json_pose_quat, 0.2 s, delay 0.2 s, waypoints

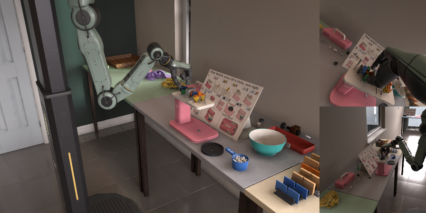R 519 -138 1058, 20 0 -98, 98 -5 20, 13, tips 20 34 148, 20 80 150, 8 52 88, -13 48 79. Base. Camera -298 -1374 1549, 44 81 -39, 87 -49 -3
{"arm": {"position": [0.519, -0.138, 1.058], "rotation": [0.072, 0.721, 0.686, 0.073], "gripper": 0.013, "thumb": [0.020, 0.034, 0.148], "index": [0.020, 0.080, 0.150], "middle": [0.008, 0.052, 0.088], "ring": [-0.013, 0.048, 0.079]}, "base": [0.000, 0.000, 0.000]}

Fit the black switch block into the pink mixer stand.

{"arm": {"position": [0.531, -0.101, 1.083], "rotation": [0.072, 0.720, 0.686, 0.074], "gripper": 0.007, "thumb": [0.020, 0.037, 0.148], "index": [0.021, 0.075, 0.149], "middle": [0.008, 0.052, 0.089], "ring": [-0.013, 0.049, 0.079]}, "base": [0.000, 0.000, 0.001]}
